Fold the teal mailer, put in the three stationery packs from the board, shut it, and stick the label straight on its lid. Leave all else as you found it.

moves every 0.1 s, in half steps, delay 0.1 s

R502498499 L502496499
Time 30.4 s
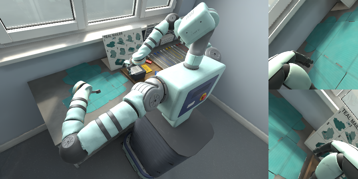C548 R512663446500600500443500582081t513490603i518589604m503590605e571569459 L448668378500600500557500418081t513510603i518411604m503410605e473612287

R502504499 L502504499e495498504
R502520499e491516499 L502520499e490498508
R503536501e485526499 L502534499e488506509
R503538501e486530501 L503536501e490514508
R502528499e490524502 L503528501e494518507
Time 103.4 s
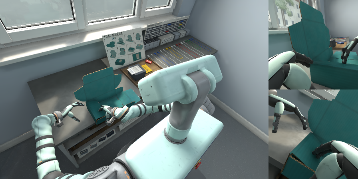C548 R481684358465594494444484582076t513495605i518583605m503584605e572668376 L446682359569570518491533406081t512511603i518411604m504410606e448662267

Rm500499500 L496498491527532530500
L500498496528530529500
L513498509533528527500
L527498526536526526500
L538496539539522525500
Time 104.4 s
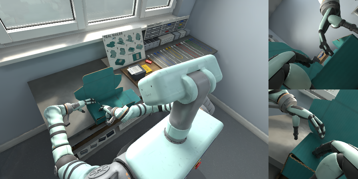C548 R481684358465594494444484582076t513495605i518583605m504584605e572668376 L457683372546579541434561456081t512511603i518411604m504410606e456664283

L512520507
L511516506
L508508502
L503500499
hold
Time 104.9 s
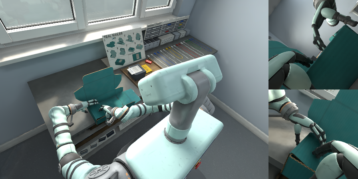C548 R481684358465594494444484582076t513495605i518583605m503584605e572668376 L459688374545579542434561457081t512511603i518411604m504410606e458665285

hold
hold
hold
L501494498
Rm500498501 L502494496
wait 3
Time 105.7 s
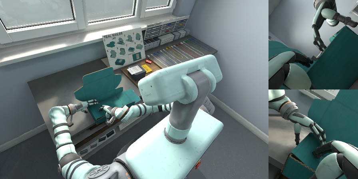C548 R481684358465594494444484582076t513495605i518583605m503584606e572668376 L459688374545579542434561457081t512511603i518411604m504410606e458665285

hold
hold
Rm500499500
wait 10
R502494496t500495499i500504500m499504500 L503494499510500490500t500491501i500509501m500505499
R501490494i500505499m499507500 L503492499518502480500
Ri500505499m500507500 L504496500508502489500t500492501i500508501m500504500
R502492496m500505499 L504500500498500504500t500494500i500506500m500506500
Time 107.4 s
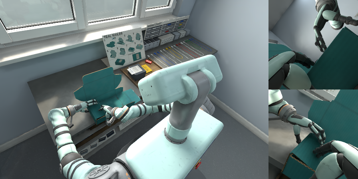C548 R481684357465594494444484582081t513491604i518587605m503587605e572668376 L460687374551572547438569461075t513504604i518418605m504414605e459665286

R507472490m500503499e494498499 L504502500493498510500t500499500i500506500m500506500
R512454490499500497500t500499500m501502500 L504502500492498511500i500505500m500505500
R515460522493498480500m501499500 L503502499492500511500i500501500m500505500
R518476555485494460500m501498501 L503502499492500511500m500505500
R517482570482494454500e468482510 L502504501492498511500m500505500
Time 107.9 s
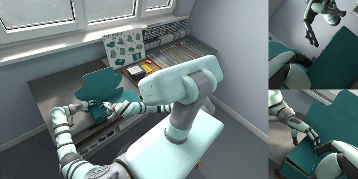C548 R484676360476596490442494581081t513489603i518589604m504592605e570669374 L460688374545579542433561457067t512502604i518423605m504422605e459665285

R519484571481494451500e461474518 L500504500492498511500m500505500
R518486569483490452500m500499500e465454540 L501502498492498511500t500492501i500505500m500502500
R516486563486484458500e478434566 L501500498493498510500t500490501i500506500
R511490542496470478500e499454552 L500502500493500510500i500506501m500502500
R506498519505456498500 L503502499493500512500t500494500i500506500m500503500
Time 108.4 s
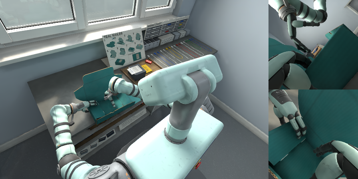C548 R489673378518595476438530572081t513489603i518589604m504590605e562658383 L459690374536586537429551452058t513496605i518425605m504425605e458665284

R503502506509450509500 L505502496499498515500t500496500i500506500m500503500
R504502502508450511500 L504502493506498519500t500496500i500506500m500503500
R504502502510450512500 L502502492510498524500t501496500i500506500m500503500
R503504504510450512500 L504502493510498524500t500496499i500506500m500504500e517518484
R503504504510450512500 L504502493511498522500t500496499i500506500
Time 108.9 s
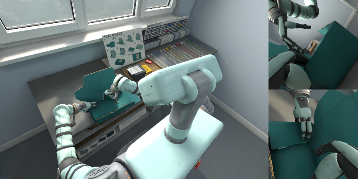C548 R490675381518598493410520538081t513489603i518589604m504590605e568659385 L459691373520589540422539452048t513490605i517430605m504429605e458667281

R503504504508450511500 L504502493511498522500t500496499i500507500m500504500
R503504504508450511500 L504502493513496523500t500496500i500507500m500504500
R503504504510450512500 L502502492513496523500t500495500i500507500m500504500
R503504504510450512500 L502502492511496522500t500494500i500507500m500504500
R502504505510450512500e516504500 L502502492511496522500t500493499i500508499m500505499
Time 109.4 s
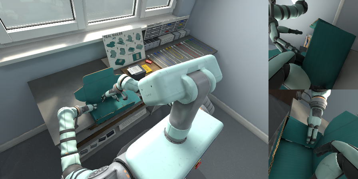C548 R490676382509599506400509497081t513489603i518589604m504590605e575661387 L459692372502587549417529453038t513486604i517435605m504434605e463671275

R503504506510450512500 L501502494511494522500t501492499i500509499m500505500
R504506505510450510500 L501502494512494520500t501490498i500509498m500505499
R504512505510450510500 L503502495508494518500t501490498i500509498m500505499
R503524504508454511500e506510492 L502500496503492515500t501489498i500509499m500505500
R501556503505470507500e507526474 L499498497498492512500t501489498i500508499m500504500
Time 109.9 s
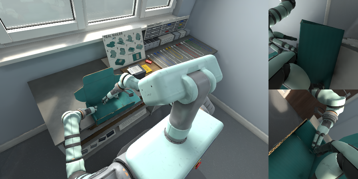C548 R490680385491598516415501448081t513489603i518589604m504590605e580661388 L459693371482580557415516450023t513478603i517443604m504442604e468675270

R502582501e508532464 L498498499494494511500t501489497i500509498m500504499
R503564499e506524472 L498498499496496507500t501487496i500511497m500504499
R501534498500500500500 Lt501486496i500512497m500504499
R501520498 Lt501485496i500513497
R501518498 Lt502483495i500513496m500504499
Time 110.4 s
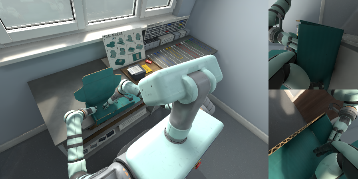C548 R490694385487598516420500440081t513489603i518589604m504590605e582667381 L458693370474580554416509446019t513477604i517444605m504446604e470676269

R501518498 Lt502481494i500514496m500505499
R501516498 Lt502480494i499515496
R503516499 Lt502478492i499516495m500505498
hold
Rt502501500 Lt503476491i500517494m500506498
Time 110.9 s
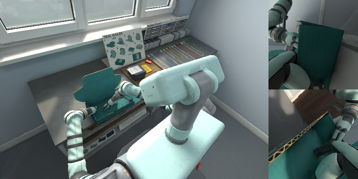C548 R490697385486598516420498440081t511489603i517589604m503589605e582668380 L458693370474580554416510446018t513477604i517446605m504447604e470676269

hold
Rt503501501 Lt503474490i500518493
Rt503502501 L500498500499498502500
Rt504502501i501499500m502501501 L500496500496496503500t503472488i499519492m500507497
L500494500496496503500
Rt504502501 L501492498498498504500
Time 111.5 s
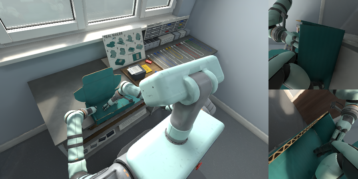C548 R490697385486598516420498440081t511488603i517589604m503589605e582668380 L458692370473580553417509445017t513477604i519446605m504448604e470676270

Rt504503501i501499501m502501502 L501492498498498504500
Ri501499501 L501490498498496504500
Rt504503501
Rm501501501
R500516500t504503501 Li498514495
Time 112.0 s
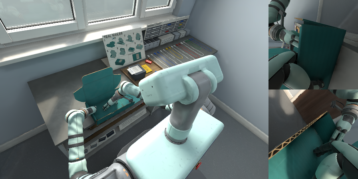C548 R490697385485598516420498440081t512489603i518589604m504589605e582668380 L458692370470581551419506442012t514475604i519449604m504450603e470676270

Lt502472488i498515495m500506499
Rt504504501m501502501
Rt504505501 Li498515494
Rm500502501 Lt501479492i498511496m500504499
Rt504506501 L504494500t500493498i499502499m500500499
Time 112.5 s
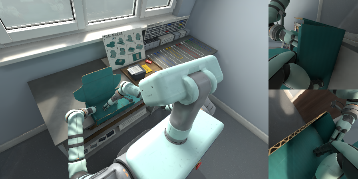C548 R489697385485598516420498440081t513488603i518589604m504589605e582668380 L457692370470581550419505442007t514473604i519454604m504453603e470676270

Rt504506501m500502501 L506498501t500501500i501497501m500498500
Rt504506501 L504500502t500502499i501496500m500497500
Rt504505501i500499500 L502504501t501501500i501495501m500496501
Rt504504500 Lt501501499
Ri499499500 Lt501500500i500498500
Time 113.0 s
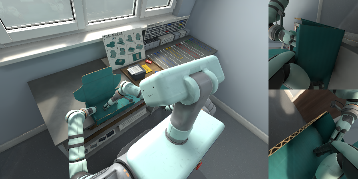C548 R490697385486598516420498440081t513490603i518589604m504590606e582668380 L458693370470581551418506442013t513477604i519451604m504451603e470676269

Rt504504501m500501500 Lm500499500
Lt501499500
Ri500502499
hold
L499500502t501499499
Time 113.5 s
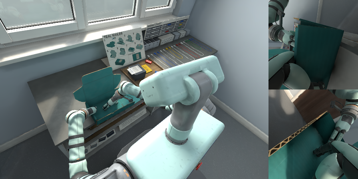C548 R490697385486598516420498440081t513489602i517587605m503589605e582668380 L458693370470581551418506442015t514477604i519449604m504449604e470676269

Rt505505501i501503499 Lt501498499
hold
Ri501503499
hold
Ri500503499m500501501
Lt499502501i499501501m500502501
Lt498502501
L499496502m500502501
Li499503501m500504501
Ri501500500 L498496499i500504500
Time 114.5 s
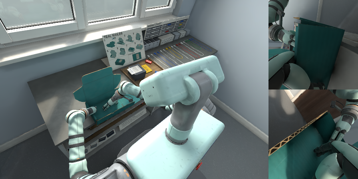C548 R490697385486598516420499440081t513490602i518591603m504590605e582668380 L458693370470581551418506442016t513479604i518450605m504451605e470676270

Ri501499500m500500501 Li500505500m500505500
Li500506500m500505500
L500498500i500505500
Ri500499501 Lt501491499i499504498m500502499
Ri500498501 Lt502482495i499509495m500504497
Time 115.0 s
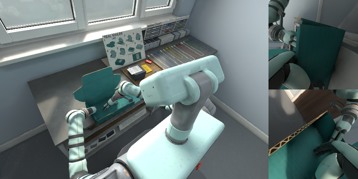C548 R490697385486598516420499440081t513490602i518591603m504590605e582668380 L458693370470581551418506442010t512479604i518456606m504457606e470676270

Lt503473490i498514491m500507495
Lt503472488i499516490m501509494
Lt503472489i498516492m501509495
Ri499498501
hold
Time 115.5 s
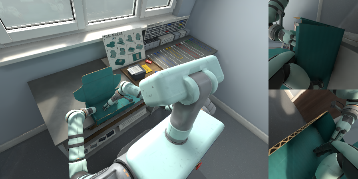C548 R490697385486598516420499440081t513490602i518590604m504590605e582668380 L457693370469581551419506442004t513474604i517458604m506458604e470676270

Rm499500502 Lt503473488m499509495
hold
L500498500t502478492i499512494m499507497
Ri500498500 Lt501482494i499509496m498505498
L496500498t501485496i499507497
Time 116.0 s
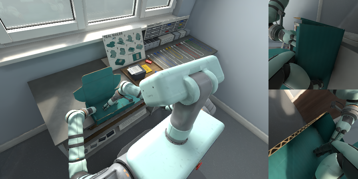C548 R490697385486598516420498440081t513490602i517589604m503589606e582668380 L457693370470581551419506442004t513474604i517458605m506457605e470676270

Lt501487496i500506497
Rm500501500 L496504498t501490497m499504498
Rt504504501 L496510498t501491497i500506497
Ri501499501 L496514498t501492498i500505498
Ri501497501 L496518498t502493498
